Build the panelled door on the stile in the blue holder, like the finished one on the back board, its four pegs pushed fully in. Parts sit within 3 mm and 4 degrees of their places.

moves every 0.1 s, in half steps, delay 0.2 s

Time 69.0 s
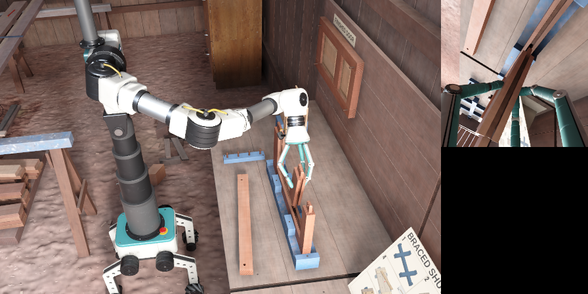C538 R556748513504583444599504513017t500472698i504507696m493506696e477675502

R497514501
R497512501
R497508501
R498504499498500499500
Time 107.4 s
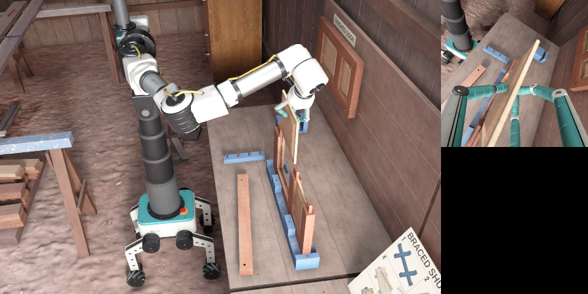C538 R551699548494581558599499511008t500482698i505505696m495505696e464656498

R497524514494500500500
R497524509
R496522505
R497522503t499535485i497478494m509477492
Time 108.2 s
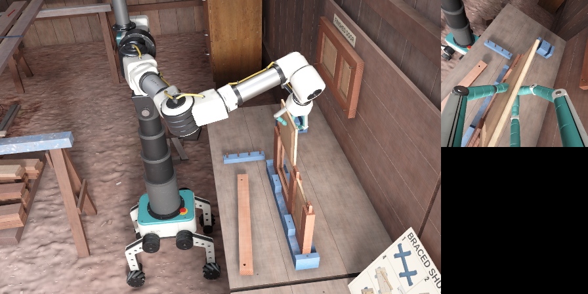C538 R550709549494583555599499511008t500482698i505505696m495505697e463658498

hold
R499514497504500499500
R499536491508500501500
R498564489508500501500
R497582490508500501500
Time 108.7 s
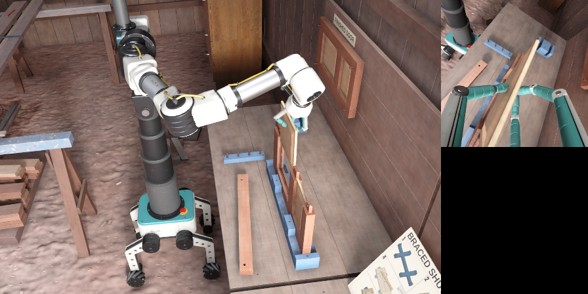C538 R551710549495583556599499511008t500482698i505505696m495505697e463659498

R497592497e499524502
R498596499e507522505
R497592501
R497586501
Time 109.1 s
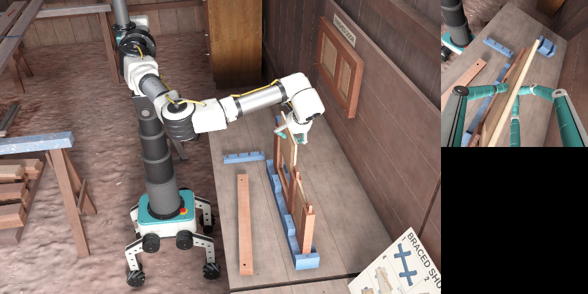C538 R551725547494580560599499511008t500482698i505505696m495505697e463663498

R497572501
R496560501
R495544502
R495532502
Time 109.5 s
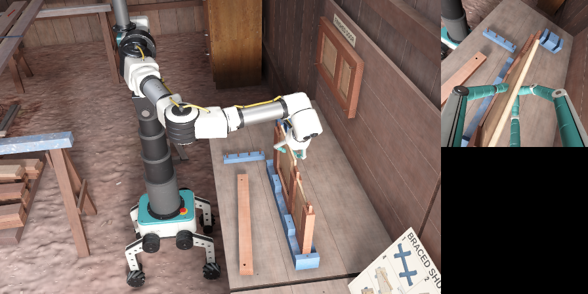C538 R551740547494580560599499511008t500482698i505505696m495505697e464667499

R497524501
R497520501
hold
R497502503
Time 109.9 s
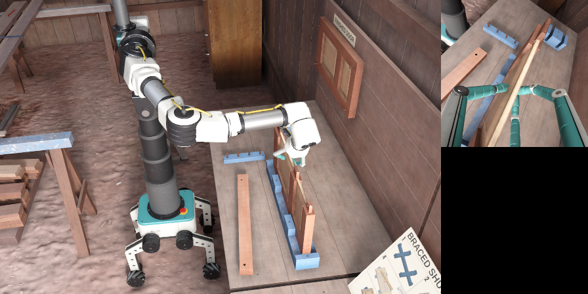C538 R551746547494580560599499511008t500482698i505505696m495505697e464669499

hold
hold
R497500503t500518494i496492498m506491497
Rt500499500i499500500m500500501
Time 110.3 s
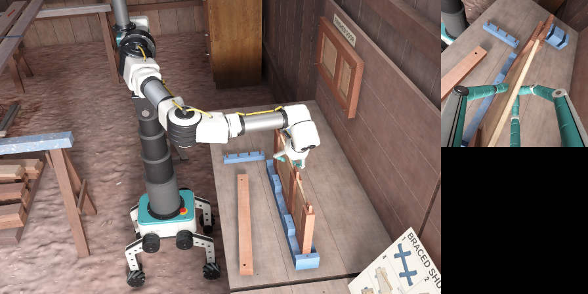C538 R551747547494580560599499511009t500482698i505506697m495506697e464669499

Ri501500500m499500500
Rt500498500i502500500m498500500
Rt500499500i502500500
Rt500498500i503500500m497500500
Rt500491500i514506501m485506501
Rt500490501i517508502m480509502
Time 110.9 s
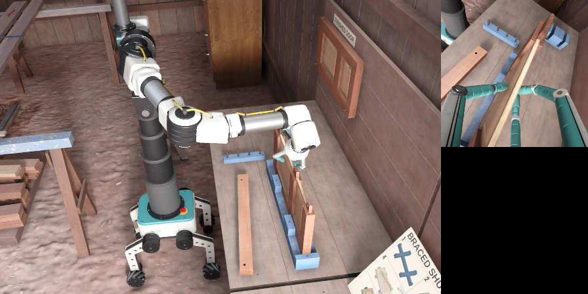C538 R551748547494580560599499511014t500479699i507507697m493507697e464669499

Rt500494501i512506502m487506502
Rt500500501i505502501
R498486499t500502500
R499466491
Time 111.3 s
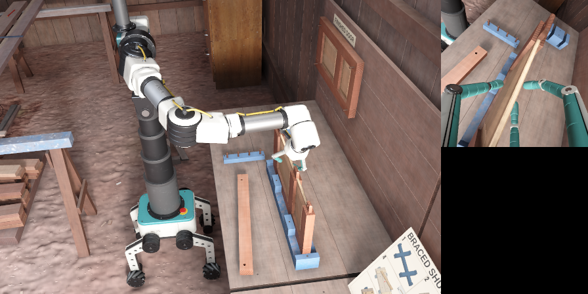C538 R550748547494580560599499511044t500469700i523514699m475514699e464669499

R499442485
R499424478
R501408475t500495500i506503501m495503500
R501394475t500489500i511506501m490506500e499470497
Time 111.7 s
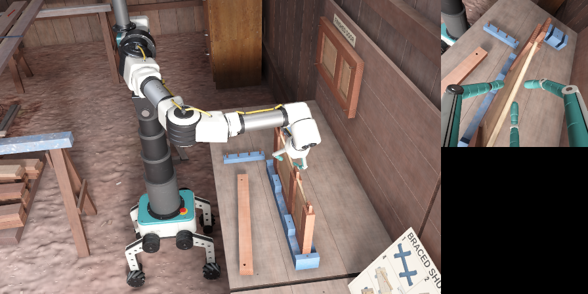C538 R551742545494580560599499511043t500471700i524514699m476514699e463667498

R500384477t500490500i510506500e503464499
R499378478m494503500
R500400483
R500438489
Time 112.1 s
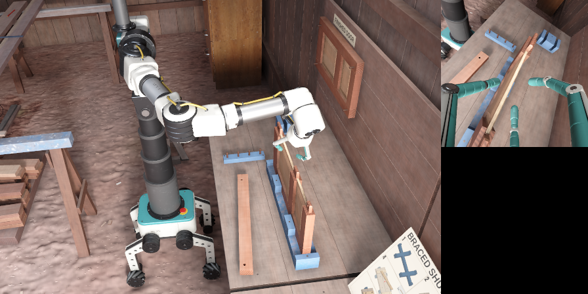C538 R551724541494580560599499511065t500461700i534520700m466519699e463661498

R497474497
hold
hold
hold
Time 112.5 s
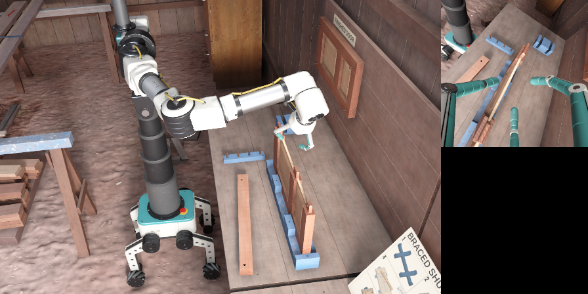C538 R552714538494580560599499511068t500460700i535520699m465520700e463660498

B496495500
B489486501
B481474501
B475463502
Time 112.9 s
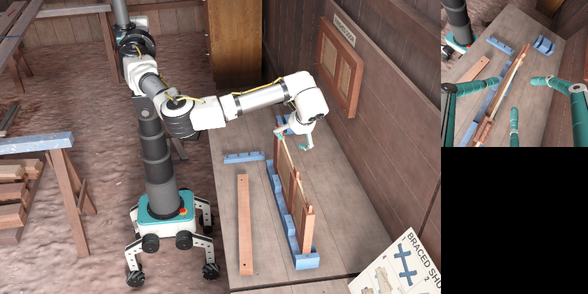C538 R550714538494580559599499512068t500460700i535520699m465520700e461660495

B470455502
B465451502
R499500496 B463449502
B463448502
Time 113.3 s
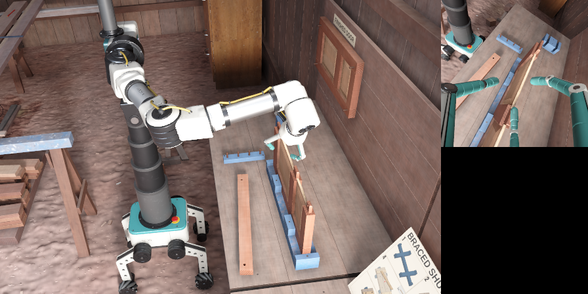C538 R540714518494580559599499512068t500460700i535520699m465520700e451660477

B464450502
B467455502
B472462502
B478470501
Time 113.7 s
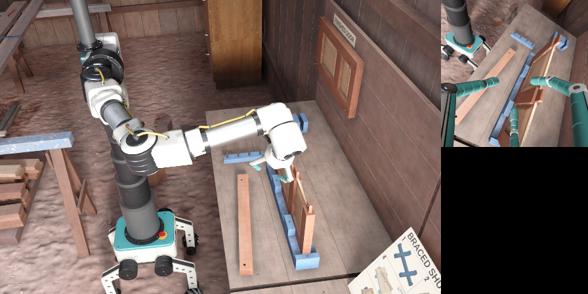C538 R527715495493580560599499513068t500460700i535520699m465520700e439660454

B485479500
B492489500
hold
hold
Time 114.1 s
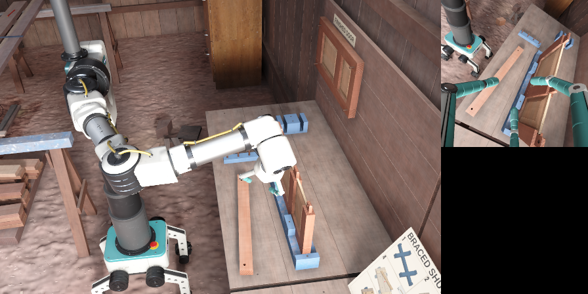C538 R521714485493580560599499513068t500460700i535520699m465520700e433659444

hold
hold
hold
hold
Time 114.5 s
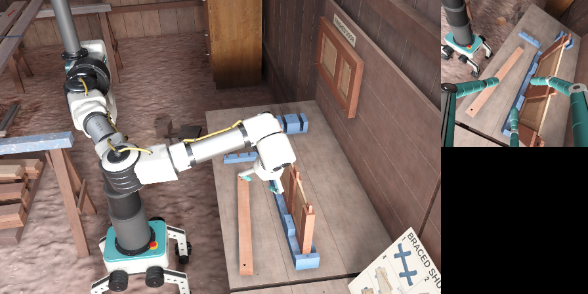C538 R521714488493580559599499513068t500460700i535520699m465520700e433660445

hold
hold
hold
hold
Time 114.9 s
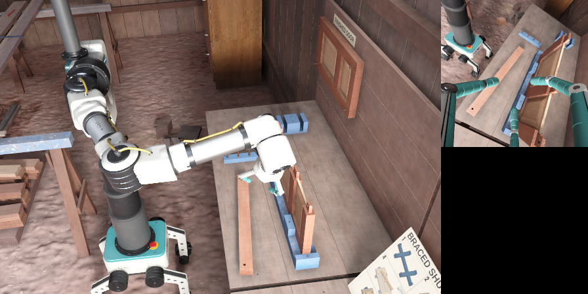C538 R521714486493580560599499513068t500460700i535520699m465520700e433660444

R498508512496490488500t500496500i503502500m497502500
R501518522492478476500t500493500i506503500m494504500
R507522528488470468500
R515516529486468467500i503502500
R524512528486466467500t500499500
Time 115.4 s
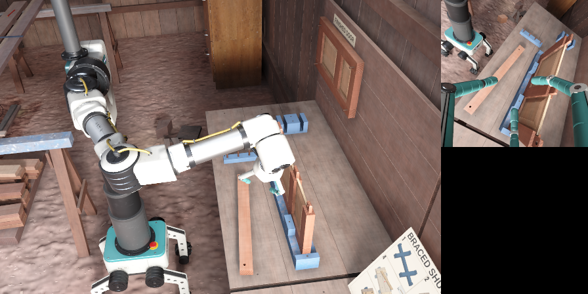C538 R522717488495582557598492520078t500455700i539523699m461523700e432660444

R526510528486466467500
R526508528485464469500
R525506530485464469500
R523506530485464471500
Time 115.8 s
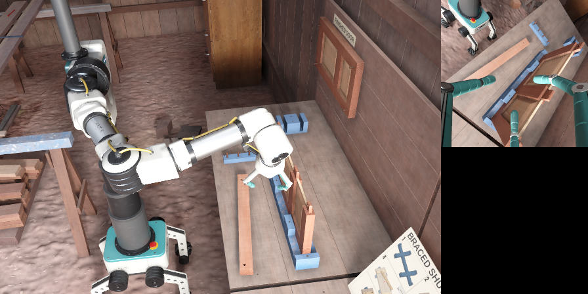C538 R526720492501587550588476540081t500453700i541524699m459524699e434661445

R521508531484464473500
R515510531484462473500
R509512533483460475500
R503516533483460475500
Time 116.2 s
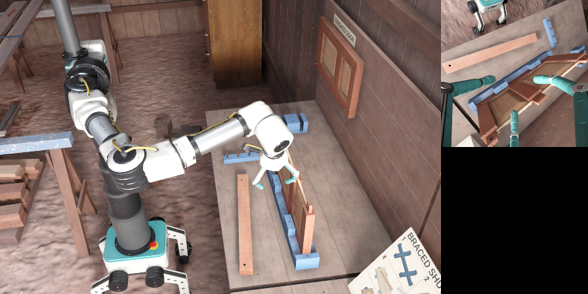C538 R531722496506590542572467561081t500453700i541524699m459524699e437662446

R499520533483460477500e505504504
R493522531482460479500e498500499
R491524531484460479500
R487526529483458481500
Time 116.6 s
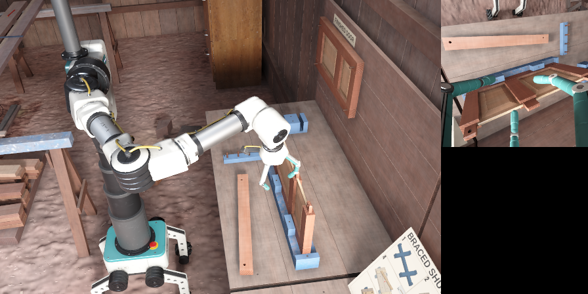C538 R532725501509593535550465579081t500453700i541524699m459524699e438663447

R484526528483458481500
R479528529483458483500
R477528528483458483500
R476528525484456486500
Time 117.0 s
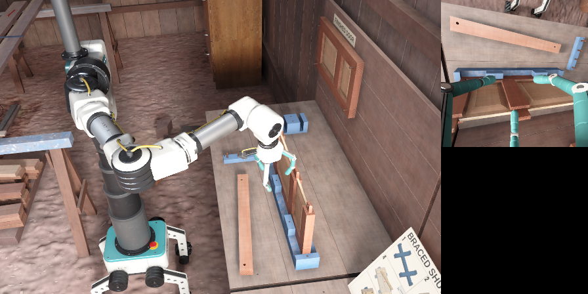C538 R531730505512595528525469592081t500453700i541524699m459524699e437664447

R476528525484456486500
R475530523483456488500
R472532524483456489500
R473532522484456490500
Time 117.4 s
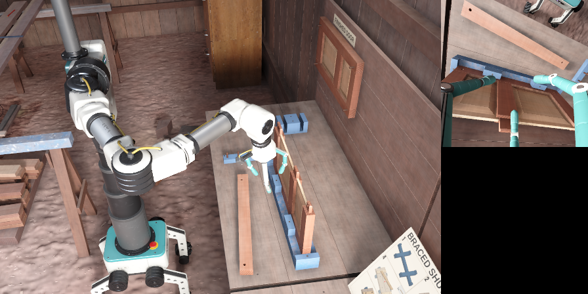C538 R527736509514596522498478598081t500453700i541524699m459524699e437666447

R472534524484454492500
R471534522486454493500
R471534522485454495500
R471534522485454495500
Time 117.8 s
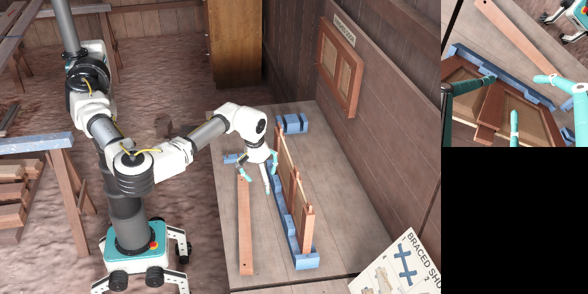C538 R523742512515598516470488595081t500453700i541524699m459524699e437668447

R472536520484454496500
R472536520486454497500e505506504
R470536519486454497500e505504504
R470538519487454500500
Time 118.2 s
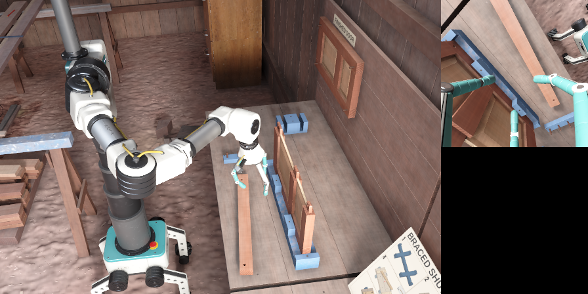C538 R518748515513598512445498584081t500453700i541524699m459524699e438670448

R471540517487452500500
R471542515489452502500
R473542516489452502500
R472544518489452502500
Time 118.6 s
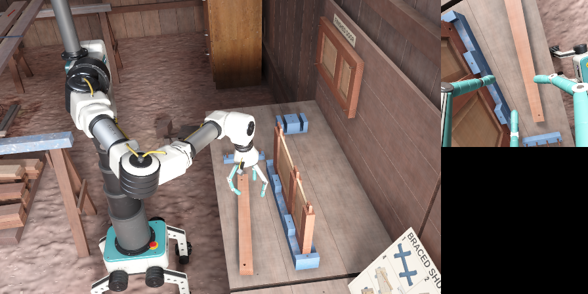C538 R513756517511599507424503565081t500453700i541524699m459524699e440671449

R473548516490454505500
R476548515492454506500
R476550513492452506500
R479554512494452506500
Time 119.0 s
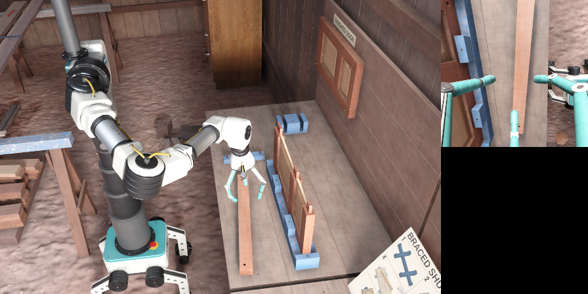C538 R509764520507600504409505541081t500453700i541524699m459524699e442674452

R481558510494454506500
R487562508495458507500
R492562506495466507500
R495544502499478504500
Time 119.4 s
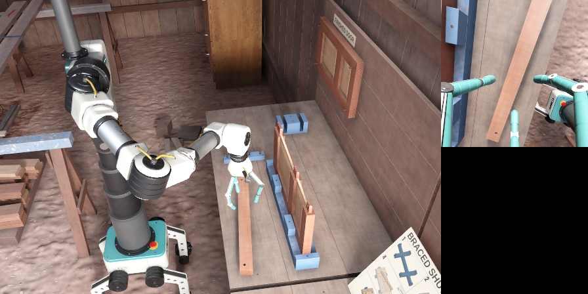C538 R505774521502600501401502514081t500453700i541524699m459524699e445678455

R497522501499490502500
R497504501
hold
hold
